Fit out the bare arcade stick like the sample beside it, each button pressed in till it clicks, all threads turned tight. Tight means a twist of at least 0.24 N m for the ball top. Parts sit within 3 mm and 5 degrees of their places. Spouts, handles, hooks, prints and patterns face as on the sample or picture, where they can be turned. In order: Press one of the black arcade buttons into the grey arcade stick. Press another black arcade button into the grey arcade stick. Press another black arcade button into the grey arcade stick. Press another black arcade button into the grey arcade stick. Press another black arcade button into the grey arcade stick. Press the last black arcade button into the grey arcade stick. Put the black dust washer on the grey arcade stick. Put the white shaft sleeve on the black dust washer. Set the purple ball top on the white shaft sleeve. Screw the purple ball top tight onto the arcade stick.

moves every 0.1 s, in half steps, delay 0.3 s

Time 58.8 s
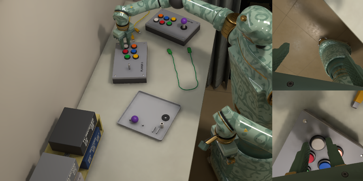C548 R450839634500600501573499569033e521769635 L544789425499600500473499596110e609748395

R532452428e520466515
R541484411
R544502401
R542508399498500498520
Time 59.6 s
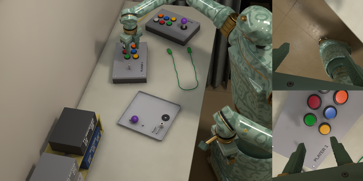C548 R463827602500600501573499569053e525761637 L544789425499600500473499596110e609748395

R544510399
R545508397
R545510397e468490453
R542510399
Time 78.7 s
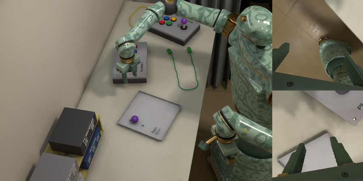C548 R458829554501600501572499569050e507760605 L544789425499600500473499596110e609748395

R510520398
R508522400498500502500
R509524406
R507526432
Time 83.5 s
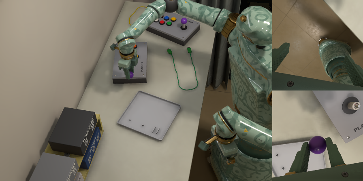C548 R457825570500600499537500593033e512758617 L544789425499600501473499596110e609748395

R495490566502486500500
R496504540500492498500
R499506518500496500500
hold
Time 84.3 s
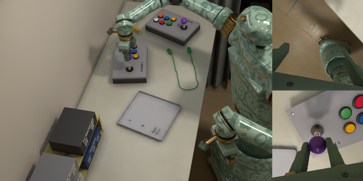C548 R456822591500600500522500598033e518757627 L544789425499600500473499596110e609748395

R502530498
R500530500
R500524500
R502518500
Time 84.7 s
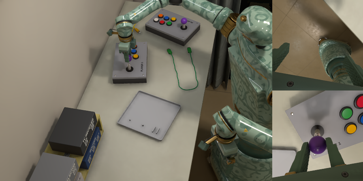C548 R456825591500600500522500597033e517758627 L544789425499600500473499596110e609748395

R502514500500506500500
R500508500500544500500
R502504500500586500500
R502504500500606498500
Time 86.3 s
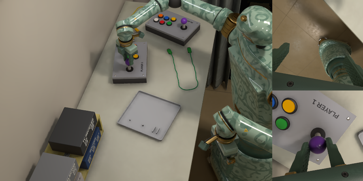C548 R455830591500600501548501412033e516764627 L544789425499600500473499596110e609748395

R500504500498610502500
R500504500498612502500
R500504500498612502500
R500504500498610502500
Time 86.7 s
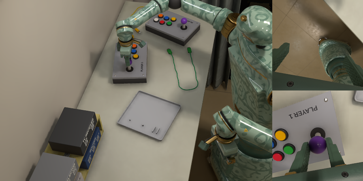C548 R456830591500600501478502402033e516765627 L544789425499600500473499596110e609748395

R500504498498610502500e503504505
R500504498498610502500
R500504500498610502500
R500504500498612502500
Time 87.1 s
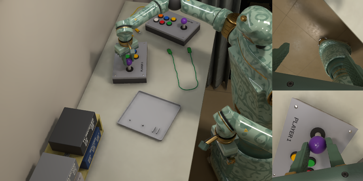C548 R456830591501600501408501460033e516767628 L544789425499600500473499596110e609748395

R500504500500612502500
R500504500500610502500
R500504500500602502500
R500504500500564502500
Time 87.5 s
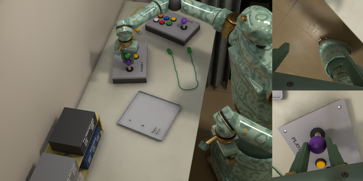C548 R455830591501600501409501542033e516769628 L544789425499600500473499596110e609748395

hold
hold
hold
R500500500500500500500
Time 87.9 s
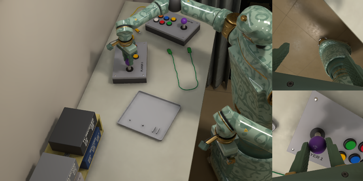C548 R455830591501600500439500579033e516770629 L544789425499600500473499596110e609748395

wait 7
R500502500500460502513
R500504498500418502500
R500504498500398502500
R500500500500392502500
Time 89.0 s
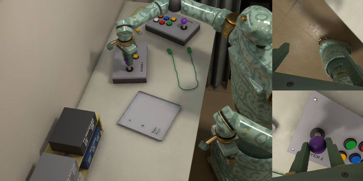C548 R455830591501600500436500577033e516770629 L544789425499600500473499596110e609748395

R502498502502390502500
R502500500502390500500
R502500500500390500500
R500498500500392500500
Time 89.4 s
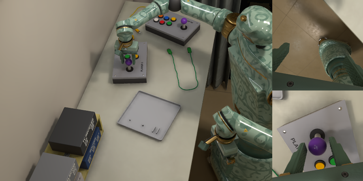C548 R455831591500600500400500499046e516769629 L544789425499600500473499596110e609748395

R500498500500392502500
R502500500500390502500
R502500502502390500500e502484498
R500500500502392500500
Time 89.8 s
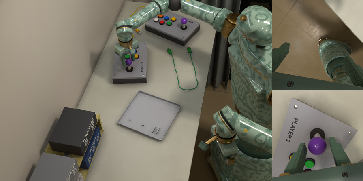C548 R455831591500600500433500425046e516768628 L544789425499600500473499596110e609748395

R500500500500392500500
R502500500500390500500
R502498500500390500500
R500500500500392500500
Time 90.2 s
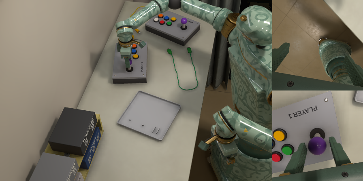C548 R455831591501600501511500401046e516765628 L544789425499600500473499596110e609748395

R500500500500392502500
R500500500500390502500
R502500502500390500500
R502500500500390500500
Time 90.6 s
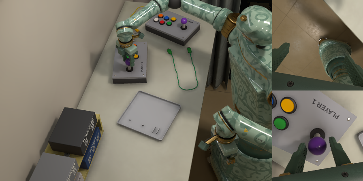C548 R455831591500600501574500433046e516764627 L544789425499600500473499596110e609748395

R502498500500392500500
R502498500500392500500
R500500500500396500500
R500500500500412500477
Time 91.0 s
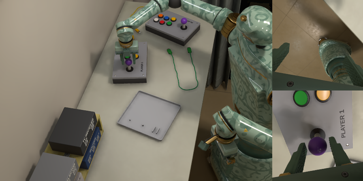C548 R456831591500600500599500510046e516764627 L544789425499600500473499596110e609748395

R500500500500482500500e499492496
R500500500500556500500
R500500500500594500500
R500500500500606500500
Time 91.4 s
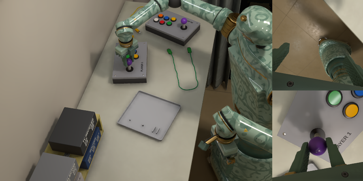C548 R456831591501600500575500566033e516762627 L544789425499600500473499596110e609748395

R500500500500608500500
R500500500500608500500
R502500500500610500500
R502500500500610500500
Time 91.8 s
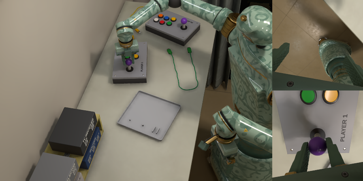C548 R455831591500600500600500496033e516763627 L544789425499600500473499596110e609748395

R502500500498610500500
R502500500498610500500
R502500500498608498500
R502498498498608500500
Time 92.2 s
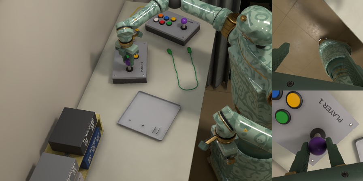C548 R455831591500600501564501423033e516765628 L544789425499600500473499596110e609748395

R502498498498610500500e502502502
R502498498498610500500
R502498498498610500500
R502498498498610500500
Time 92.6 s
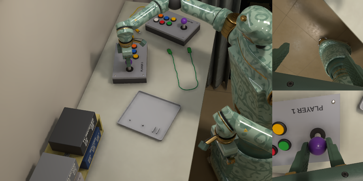C548 R455831591500600501497501400033e516766628 L544789425499600500473499596110e609748395

R502498498498608500500
R502498498498608500500
R502498498498610502500
R500498498498610502500
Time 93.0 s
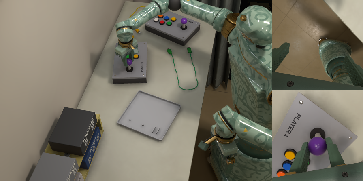C548 R455831591501600501418501443033e516768628 L544789425499600500473499596110e609748395

R500498498498610502500e502502502
R500498498498608502500
R500498498498602502500
R500498498498588502500
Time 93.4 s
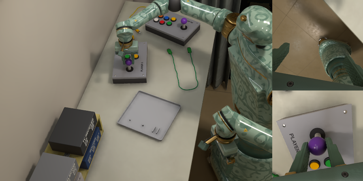C548 R456831591501600501401501513033e516769628 L544789425499600500473499596110e609748395

R500498498500552502500
R500498498500518502500
hold
hold
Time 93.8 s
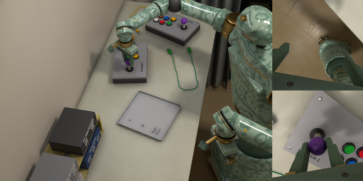C548 R456832591501600501433500574033e516770629 L544789425499600500473499596110e609748395

R500498498500458502513
R500498498500416502500
R500500500500396502500
R500500500500392502500
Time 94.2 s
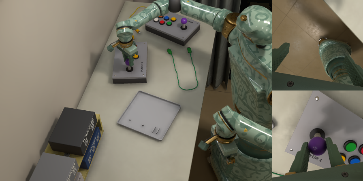C548 R456831591501600501427500568047e516771628 L544789425499600500473499596110e609748395

R500498502500392500500
R500498500500392500500
R500498500500390500500
R502500500500390502500
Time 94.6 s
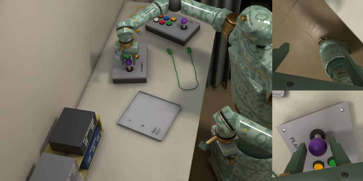C548 R455831591500600500400501494046e516769628 L544789425499600500473499596110e609748395

R502498500500390502500
R502498502502390500500e500488498
R500498500502392500500
R500498500500392500500
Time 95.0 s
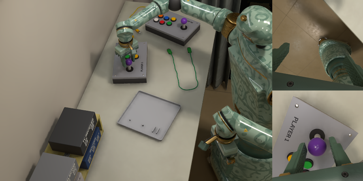C548 R456832591500600500438500422046e516768628 L544789425499600500473499596110e609748395

R500500500500390500500
R502500500500390502500
R502498500500392502500
R502498500500392500500e500490498
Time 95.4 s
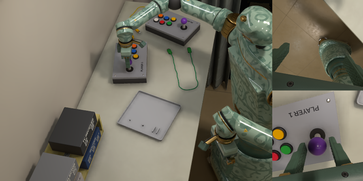C548 R455832591501600501516501401046e516766628 L544789425499600500473499596110e609748395

R500500500500390500500
R500498500500390500500
R502500500500390500500
R502500500500390500500
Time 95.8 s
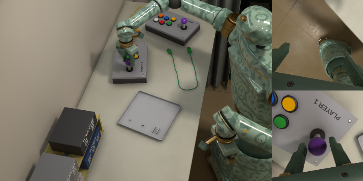C548 R455831591500600500584500445046e516764628 L544789425499600500473499596110e609748395

R500498500500392500500
R500498500500392500500
R500498500500396500500
R502498500500414502477e500488498
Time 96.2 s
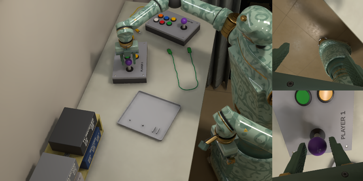C548 R455832591501600500597499525046e516763627 L544789425499600500473499596110e609748395

R502500500500484500500
R500498500500558500500
R500498500500596500500
R500498500500606500500
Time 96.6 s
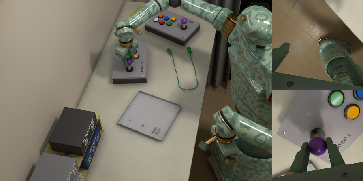C548 R456832591501600500572500570033e516762627 L544789425499600500473499596110e609748395

R500498500500610500500
R500498500500610500500
R502498500500610500500
R502498500498610500500
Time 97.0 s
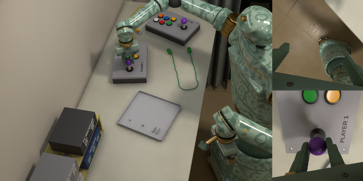C548 R455832591500600500600500499033e516763627 L544789425499600500473499596110e609748395

R502498500498608500500
R502498500498608500500
R502498500498610500500
R502498498498610500500
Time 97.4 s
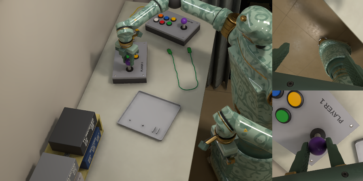C548 R455832591500600501567501426033e516765628 L544789425499600500473499596110e609748395

R502498498498610500500e500500500
R502498498498610500500
R502498498498608500500
R502498498498608500500
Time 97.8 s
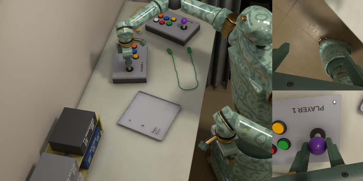C548 R455832591500600501489501401033e516766628 L544789425499600500473499596110e609748395

R502498498498610500500
R502498498498610502500
R502498498498608502500
R500498498498610502500
